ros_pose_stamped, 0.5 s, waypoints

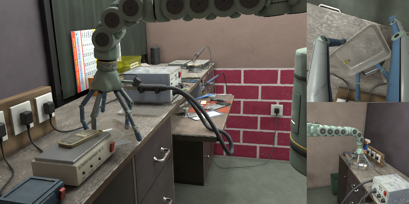R 688 135 28, 11 -4 -99, 63 77 4, 114, tips 0 -67 191, 126 -41 175, 36 49 191, -36 50 192, -131 -43 172. Camera 239 988 361, 31 -92 -25, -95 -31 -5
pose: {position: {x: 0.6877, y: 0.1351, z: 0.0276}, orientation: {x: 0.337, y: 0.940, z: 0.001, w: 0.056}}
gripper: {position: 0.1140}
thumb: {thumb_x: 0.0000, thumb_y: -0.0669, thumb_z: 0.1914}
index: {index_x: 0.1263, index_y: -0.0410, index_z: 0.1749}
middle: {middle_x: 0.0357, middle_y: 0.0492, middle_z: 0.1913}
ring: {ring_x: -0.0364, ring_y: 0.0501, ring_z: 0.1915}
little: {little_x: -0.1312, little_y: -0.0426, little_z: 0.1722}

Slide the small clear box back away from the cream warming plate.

pose: {position: {x: 0.6896, y: 0.1294, z: 0.0276}, orientation: {x: 0.322, y: 0.945, z: 0.002, w: 0.056}}
gripper: {position: 0.0993}
thumb: {thumb_x: 0.0000, thumb_y: -0.0606, thumb_z: 0.1915}
index: {index_x: 0.1226, index_y: -0.0398, index_z: 0.1779}
middle: {middle_x: 0.0328, middle_y: 0.0453, middle_z: 0.1913}
ring: {ring_x: -0.0339, ring_y: 0.0468, ring_z: 0.1915}
little: {little_x: -0.1301, little_y: -0.0419, little_z: 0.1735}
